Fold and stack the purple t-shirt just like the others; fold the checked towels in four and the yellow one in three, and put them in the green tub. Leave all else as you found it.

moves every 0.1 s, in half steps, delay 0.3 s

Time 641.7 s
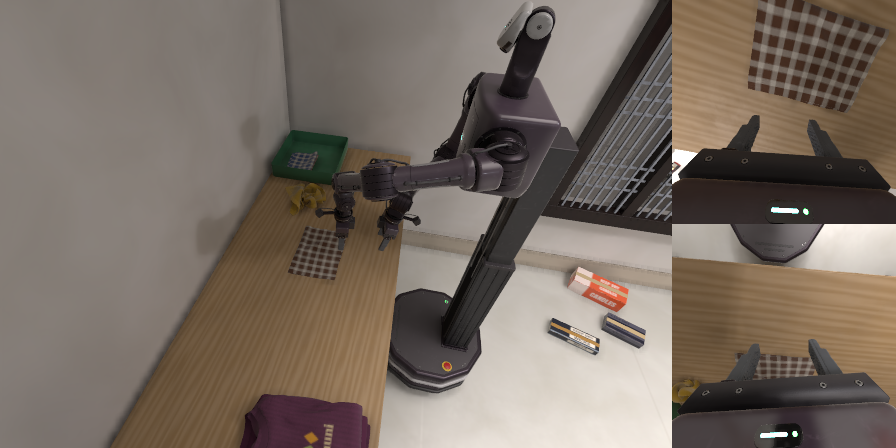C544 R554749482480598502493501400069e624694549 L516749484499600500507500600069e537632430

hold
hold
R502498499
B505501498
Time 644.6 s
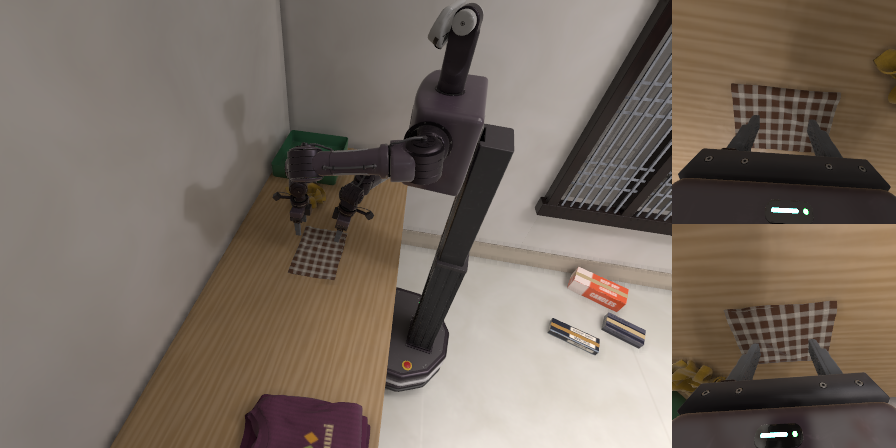C544 R513749493480598504479500402069e590694552 L475749502500600500521500598069e489632446

R503546501e497542499 L503546501e503548505
R503548501e497542499 L503548501e503550505
R502544499e499540498 L503542501e502546503
R502538499e498540497 L503536501e501540502
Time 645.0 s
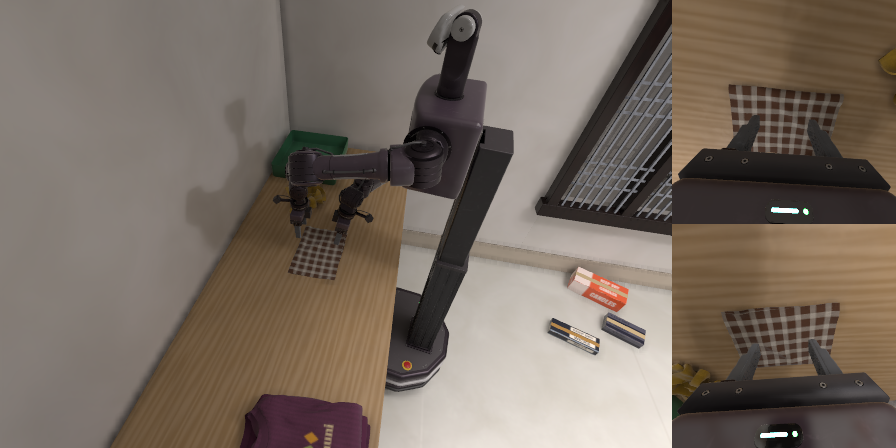C544 R513756494480598504479500402069e590700552 L475756501500600500521500598069e490640446

R504530500e500542496 L502530499e498536501
R503516501e501532494 L502518499e499524498
hold
hold
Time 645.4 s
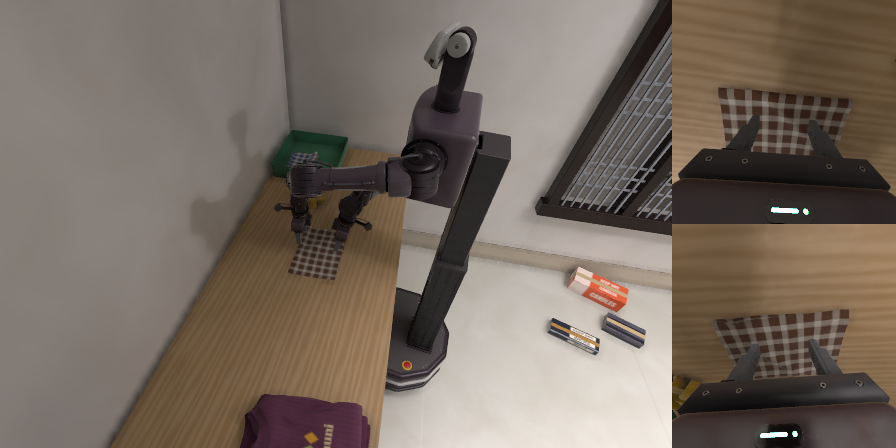C544 R513765493480598504479500402069e590709552 L475765502500600500521500598069e490649446

hold
hold
hold
R501502502 L503502501
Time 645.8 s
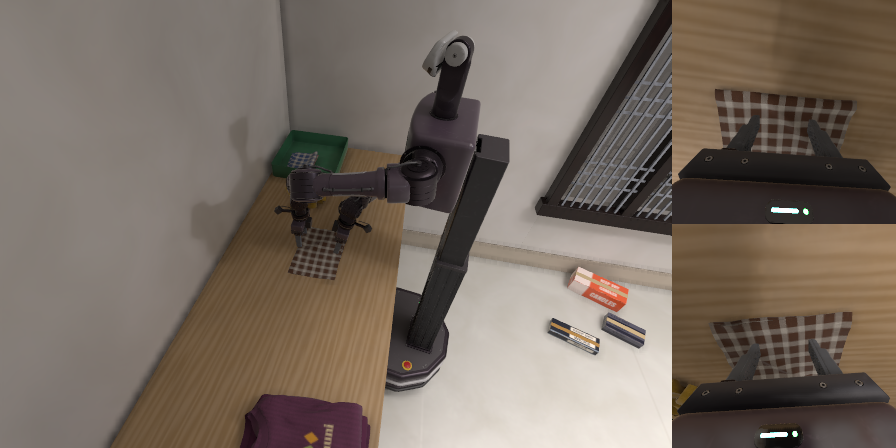C544 R513766493480598504479500402069e590711551 L475767502500600500521500598069e489650446

R501506502 L503504501
R501512502 L502510499
R501518502 L502518499
R501524502 L503524501
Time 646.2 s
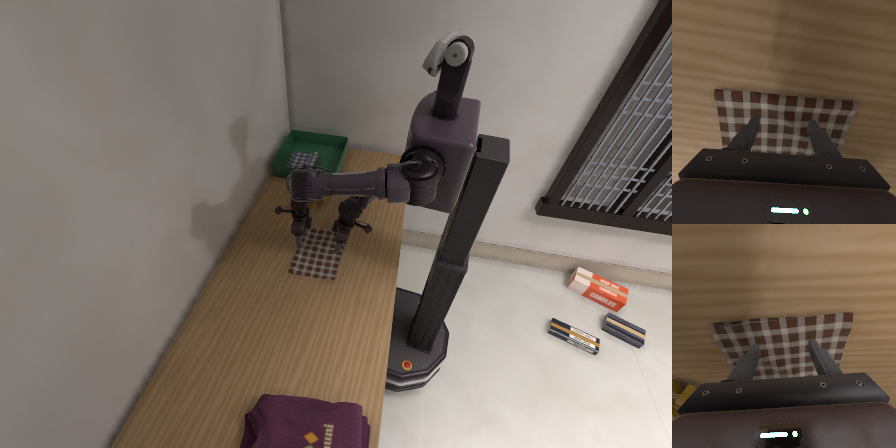C544 R513767494480598504479500402069e590711552 L475767502500600500521500598069e489650446

R499526503 L504528502
R499528503 L504528502
R501530502 L503528501
R502530503 L500528500
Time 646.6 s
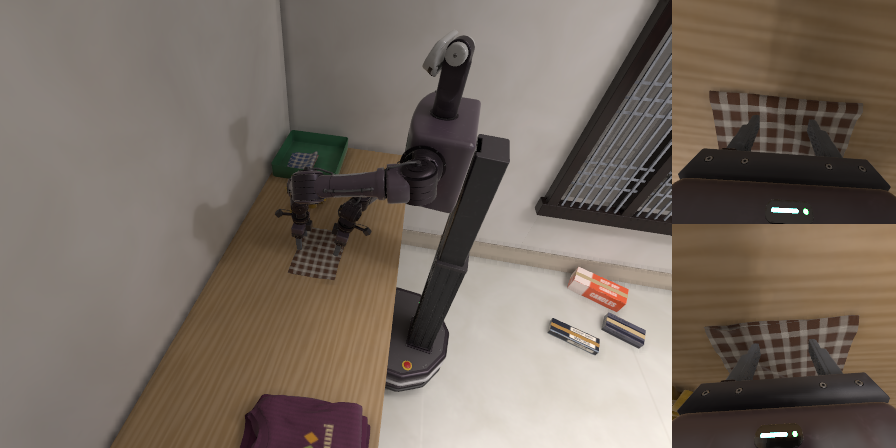C544 R512772494480598504479500402069e589711553 L475773502500600500521500598069e491654448

R499526503 L503528501
R499524503 L503524501
R501520502 L503520501
R501512502 L503512501
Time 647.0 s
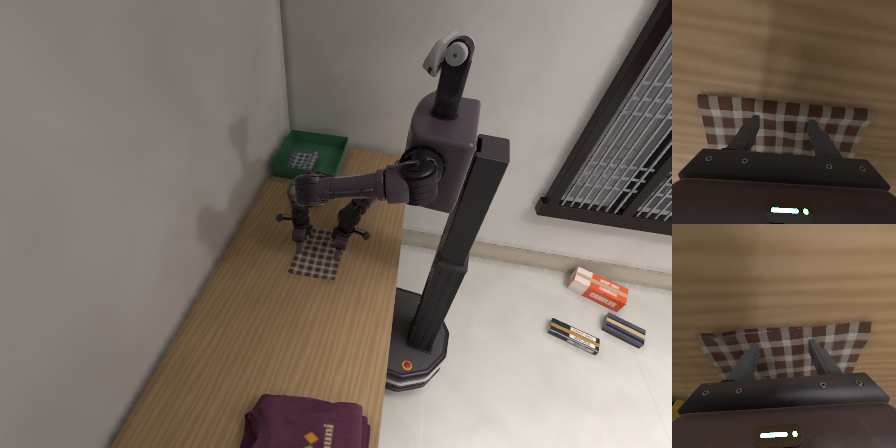C544 R512779495480598504479500402069e587710553 L475779502500600500521500598069e492658450

R502506499 L503506501
R502502499 L502502499
L502500499
hold
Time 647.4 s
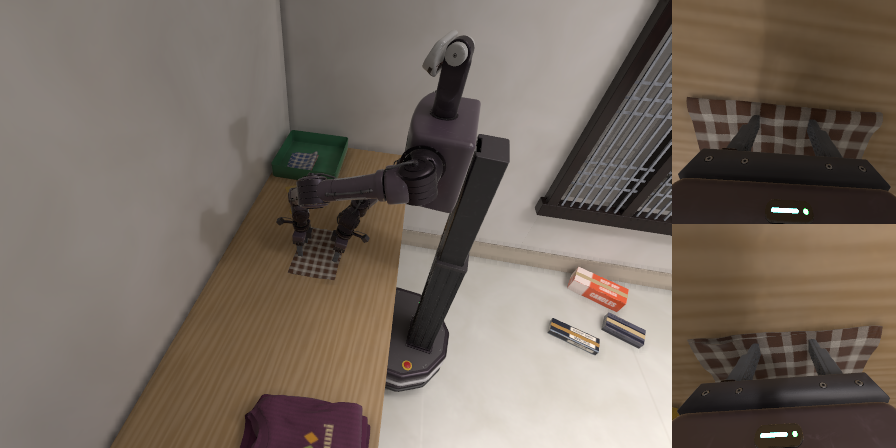C544 R512782495480598504479500402069e587710554 L475783502500600500521500598069e493661451

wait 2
R501502502 L502500499
R500504500 L502502499
R500506500
R500506500500500500492 L503500501498500501493
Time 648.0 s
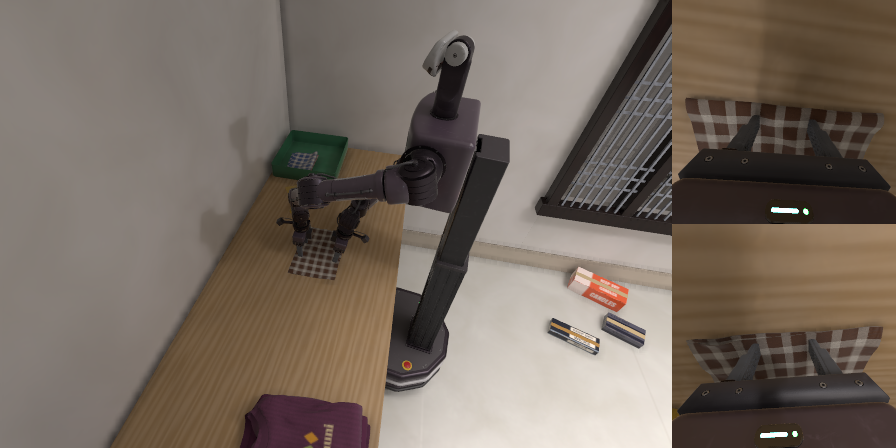C544 R512783495480598504479500402069e587710554 L475783502500600500521500598069e493661451

R503506501 L503502501
L500502500
L499502498500500500504
L501504497
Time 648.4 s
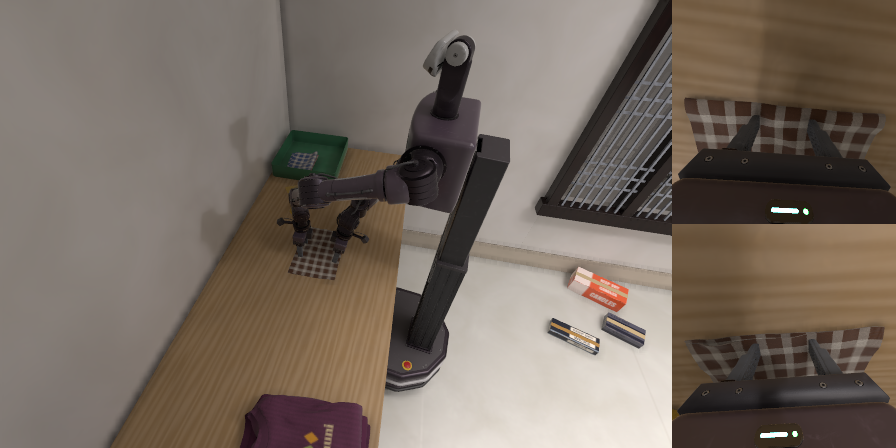C544 R511783495480598504479500402069e586710553 L476784502500600499521501598069e494662452

hold
R503508501 L501504497
L501504497500500500497
hold
R503506501
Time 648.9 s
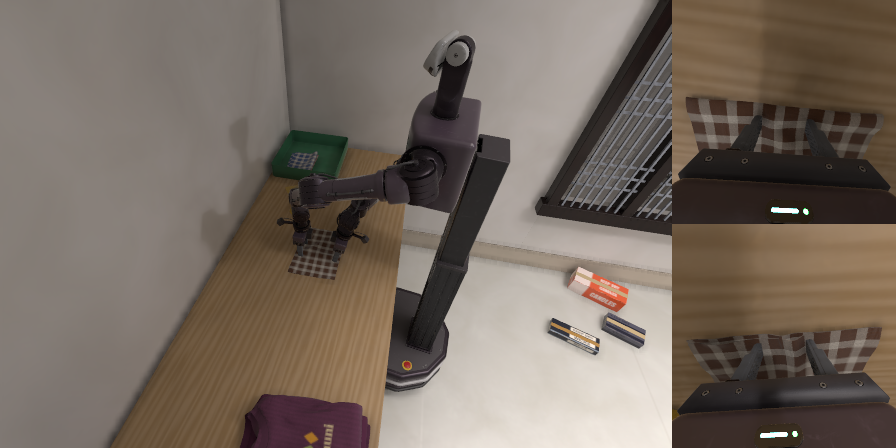C544 R511783495480598504479500402062e586710553 L475784502500600500521500598063e494662452

L501506497500500500496
L501504497500500500490
R503508501500500500490
hold
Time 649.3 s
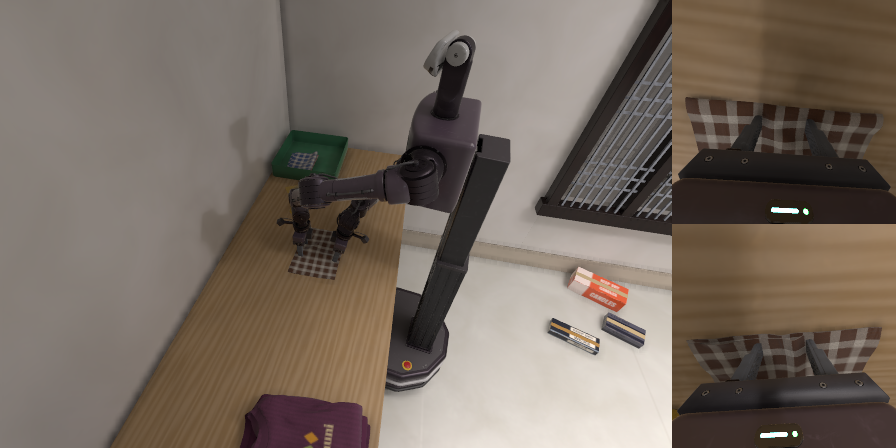C544 R511783495480598504479500402062e586710553 L475784502500600500521500598059e494662452

hold
R503506501
hold
hold
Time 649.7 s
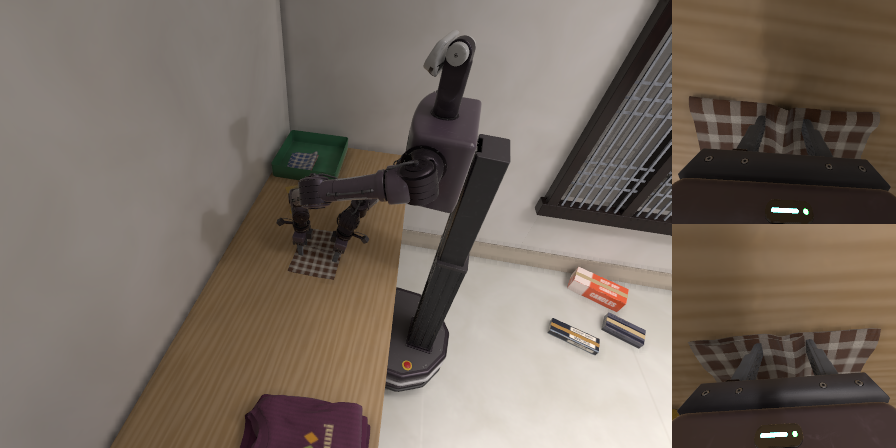C544 R511783495479598504479500402056e586710553 L475784502500600500521500598052e494662452

R504508502500500500492 L501504497500500500492
hold
hold
hold
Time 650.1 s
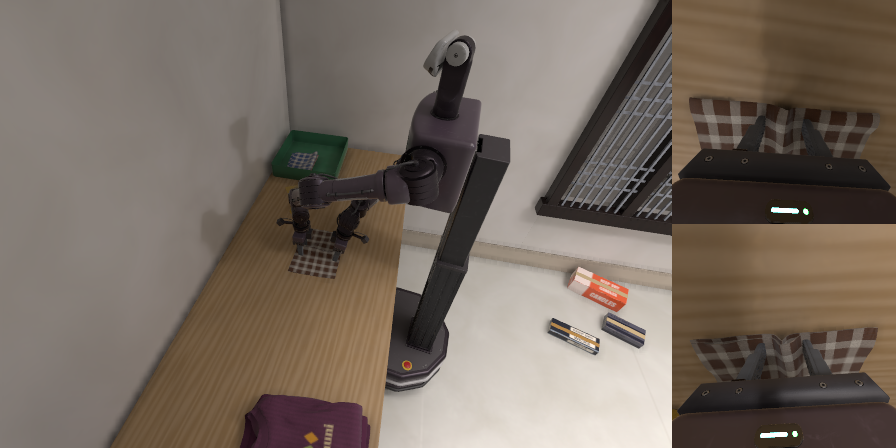C544 R511783495479598504479500402045e586710553 L475784502500600500521500598052e494662452

R504506502500498500490 L502504499498498501490
hold
R503508501 L501504497500500500500
hold
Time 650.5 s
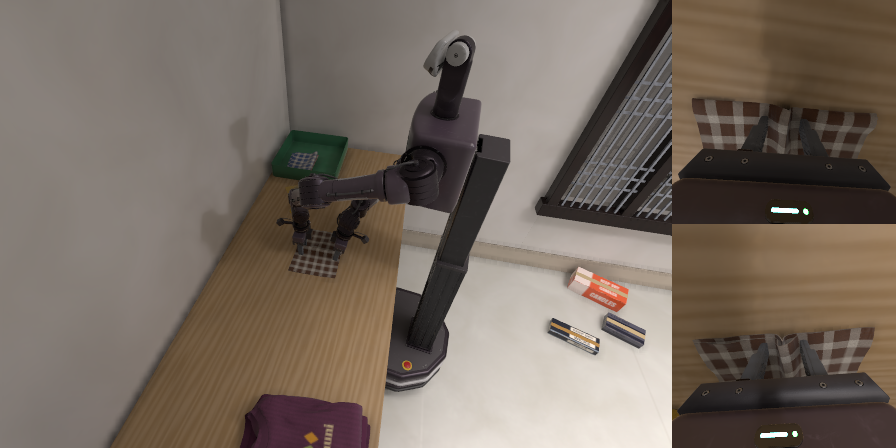C544 R511783495479598504479500402035e586710554 L475784502500600500521500598035e494662452

R503508501502500499491 L501504497500500500492
hold
R506506501 L501504497500500500497
R506508501
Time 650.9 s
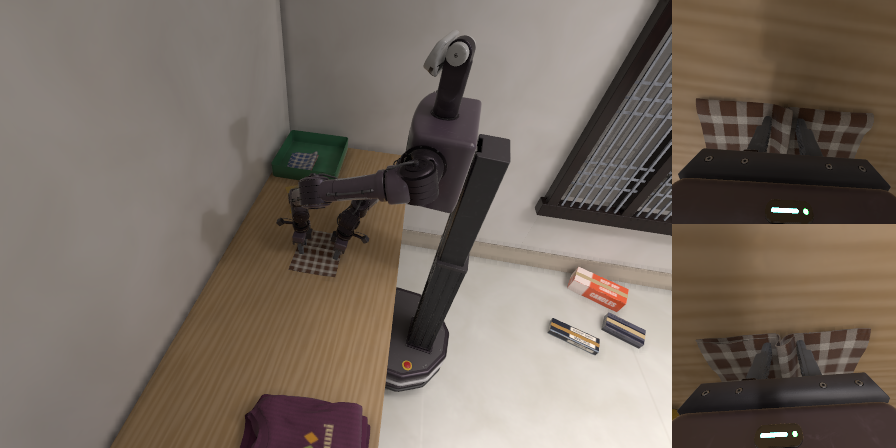C544 R511783495479598504480500402027e586710553 L475784503500600500521500598028e494662452

R504508502499500498490 L501504497498500501492
hold
hold
L501504497500500500500
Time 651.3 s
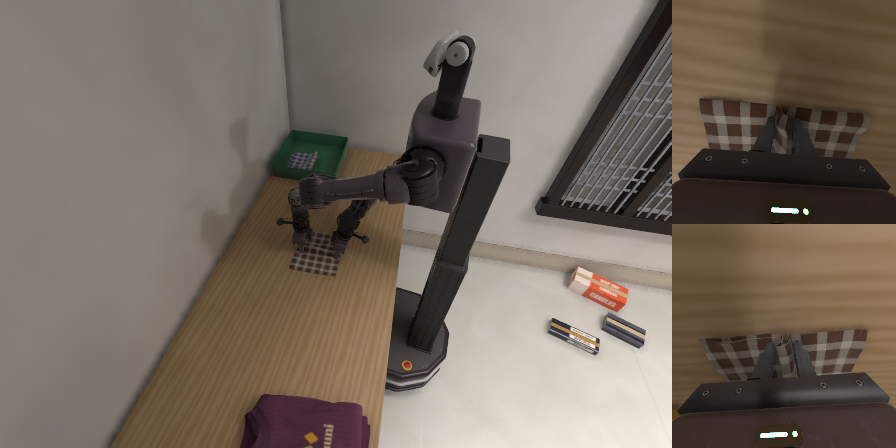C544 R511783495479598504480500402018e586710553 L475784503500600500521500598018e494662452

R506508501500500500491 L501504497500500500491
hold
R506508501502500499493 L501504497500500500493
R506508501502500499493 L501504497500500500493
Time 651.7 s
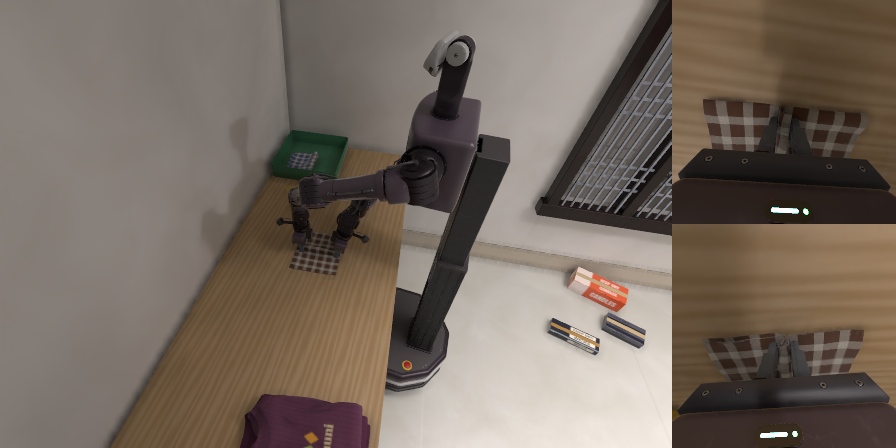C544 R511783495479598504479499402015e586710553 L475784503500600500521500598014e494662452

R506508501502500499493 L500504496498500501493
hold
hold
hold
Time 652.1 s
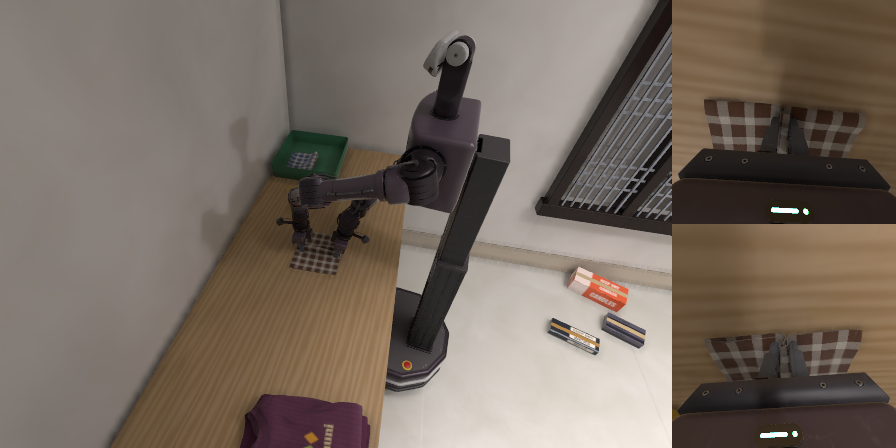C544 R512783495479598504479500402014e586710553 L475784503500600500521500598013e494662452

R506510501 L501506497
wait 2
R506508501499500498510 L501506497500500500510
hold
R506508501502500499512 L501504497500500500513
hold
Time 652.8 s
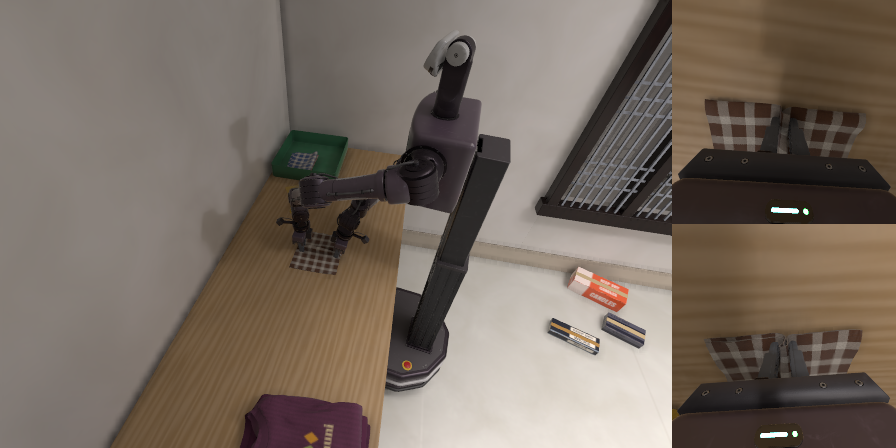C544 R511783495479598504479500402014e586710553 L475784503500600500521500598013e494662453

hold
hold
R506506501500500500512 L501502497498500501511
hold
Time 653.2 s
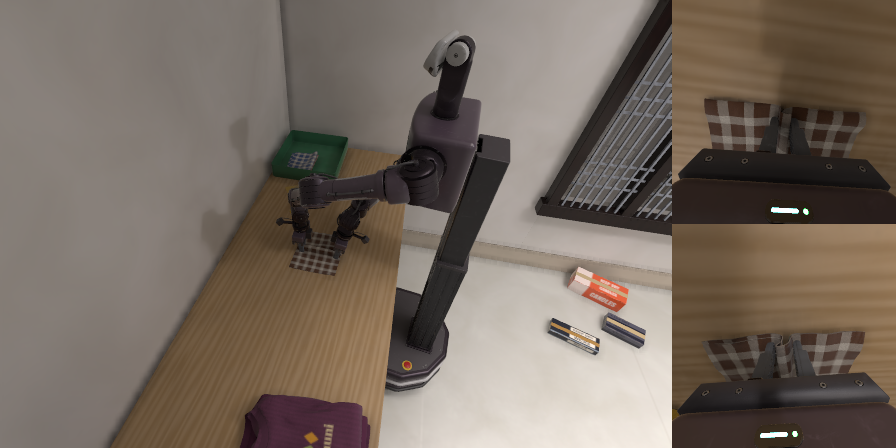C544 R512783495479598504479500402026e586710553 L475784503500600500521500598026e494662453

L502504499
hold
R504508502501500497511 L502504499500498500512
L502502499
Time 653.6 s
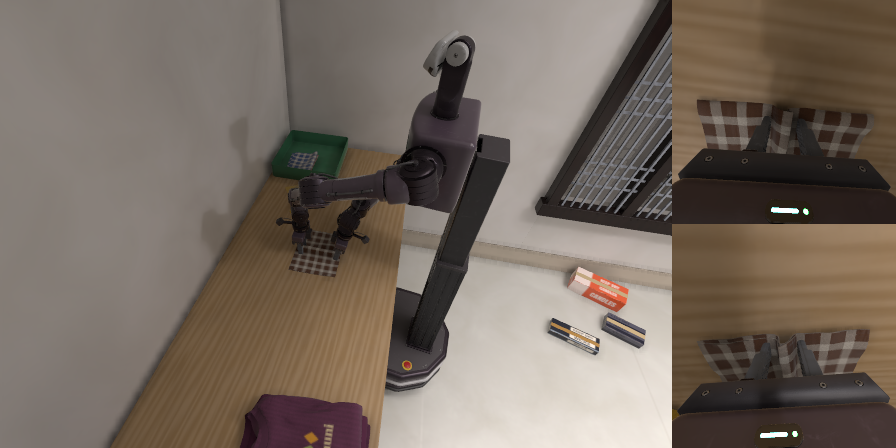C544 R512783495479598504479500402037e586710554 L475784502500600499521501598037e494662453

R506506501500500500500 L502502499500500500500
L502504499
R505506504500498500511 L502504499500500500511
L502502499
